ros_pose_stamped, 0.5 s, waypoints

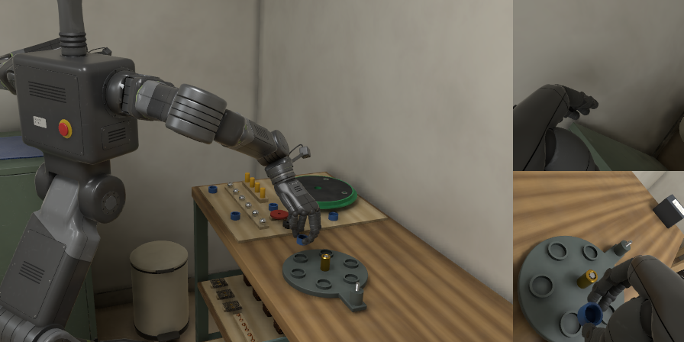R 115 -616 81, 1 0 -100, -26 -97 0, 21, tips 15 28 124, 24 65 125, 6 63 125, -10 42 56, -22 42 51. L 398 427 225, 0 0 -100, -85 -53 0, 96, tips 15 12 123, 21 -106 124, 4 -106 125, -13 -107 122, -28 -104 102. Base. Camera -909 -1147 668, 79 51 -35, 55 -83 3
right_pose: {position: {x: 0.1151, y: -0.6161, z: 0.0812}, orientation: {x: -0.991, y: 0.130, z: -0.003, w: 0.001}}
right_gripper: {position: 0.0208}
right_thumb: {thumb_x: 0.0147, thumb_y: 0.0282, thumb_z: 0.1240}
right_index: {index_x: 0.0235, index_y: 0.0647, index_z: 0.1253}
right_middle: {middle_x: 0.0064, middle_y: 0.0634, middle_z: 0.1246}
right_ring: {ring_x: -0.0100, ring_y: 0.0424, ring_z: 0.0558}
right_little: {little_x: -0.0219, little_y: 0.0422, little_z: 0.0507}
left_pose: {position: {x: 0.3981, y: 0.4275, z: 0.2247}, orientation: {x: 0.875, y: -0.485, z: 0.000, w: 0.000}}
left_gripper: {position: 0.0960}
left_thumb: {thumb_x: 0.0150, thumb_y: 0.0120, thumb_z: 0.1231}
left_index: {index_x: 0.0211, index_y: -0.1057, index_z: 0.1242}
left_middle: {middle_x: 0.0040, middle_y: -0.1062, middle_z: 0.1253}
left_ring: {ring_x: -0.0126, ring_y: -0.1069, ring_z: 0.1215}
left_little: {little_x: -0.0282, little_y: -0.1044, little_z: 0.1022}
base: {forward: 0.0000, left: 0.0000, turn_left: 0.000}

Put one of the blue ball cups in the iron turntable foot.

right_pose: {position: {x: 0.1147, y: -0.6145, z: 0.0657}, orientation: {x: -0.991, y: 0.130, z: -0.011, w: -0.005}}
right_gripper: {position: 0.0059}
right_thumb: {thumb_x: 0.0153, thumb_y: 0.0391, thumb_z: 0.1217}
right_index: {index_x: 0.0226, index_y: 0.0587, index_z: 0.1238}
right_middle: {middle_x: 0.0062, middle_y: 0.0593, middle_z: 0.1231}
right_ring: {ring_x: -0.0104, ring_y: 0.0419, ring_z: 0.0564}
right_little: {little_x: -0.0216, little_y: 0.0422, little_z: 0.0505}
left_pose: {position: {x: 0.3982, y: 0.4276, z: 0.2247}, orientation: {x: 0.875, y: -0.485, z: 0.000, w: 0.001}}
base: {forward: 0.0001, left: 0.0000, turn_left: 0.000}
